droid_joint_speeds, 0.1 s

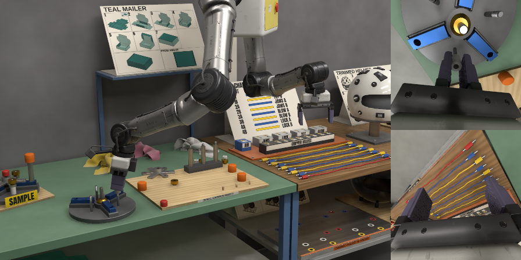R joints -3 -2 -139 106 3 -110 35, -253 0 222, -4 -4 -100, 96 26 -5, 94. L joints -17 42 -11 91 33 -57 30, 312 464 87, 19 6 -98, 30 -95 0, 16. Torso joints 603. Base. Camera -420 1914 672, 30 -92 -25, -95 -30 -2

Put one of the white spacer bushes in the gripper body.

[0.00, 0.00, 0.00, 0.00, 0.00, 0.00, 0.00, 0.00, 0.15, -0.15, -0.11, -0.37, -0.05, 0.20, -0.13, 1.00, 0.000, 0.000, 0.000, 0.00]
